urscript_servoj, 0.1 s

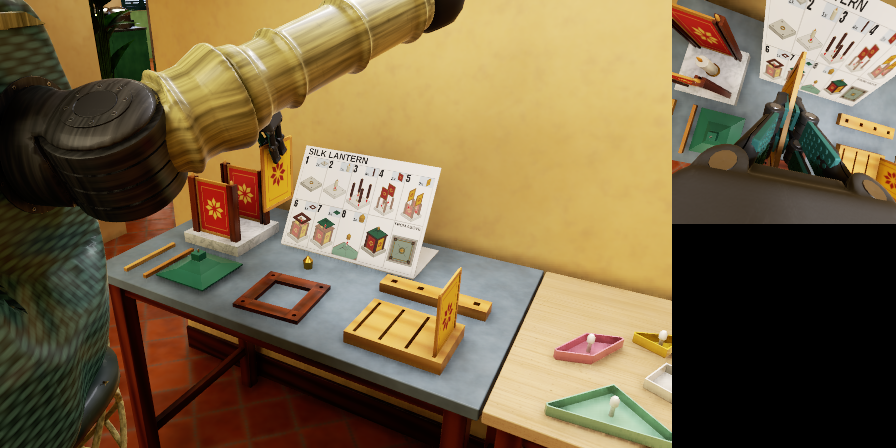R joints 116 42 57 113 72 68 94, 784 -195 331, 44 -16 -88, -33 -94 0, 3. Torso joints 775. Base. Camera -474 -565 718, 90 16 -41, 17 -98 0
servoj([2.0165, 0.7262, 0.9905, 1.9673, 1.2626, 1.1924, 1.6371])
rq_move(249)
set_torso([0.775])
set_base([0.000, 0.000, 0.0000])

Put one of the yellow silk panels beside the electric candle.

servoj([1.9990, 0.6350, 1.0300, 1.8797, 1.3047, 1.1988, 1.6312])
rq_move(255)
